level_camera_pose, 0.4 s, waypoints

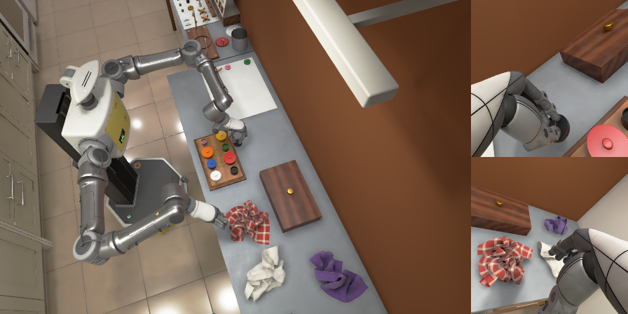R -144 1250 376, 0 100 0, 96 0 -27, 104, tips 9 -10 133, 25 112 135, 7 113 135, -11 113 131. L -34 1402 820, 0 99 -16, -100 -1 -7, 6, tips 16 -36 134, 25 -58 136, 6 -59 134, -11 -47 60. Base. Camera 2366, -3 89 46, 100 3 0
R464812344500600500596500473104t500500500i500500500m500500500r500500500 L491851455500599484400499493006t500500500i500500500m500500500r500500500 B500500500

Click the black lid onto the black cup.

L487851430500598480400500502000t498490497i499507497m500503499
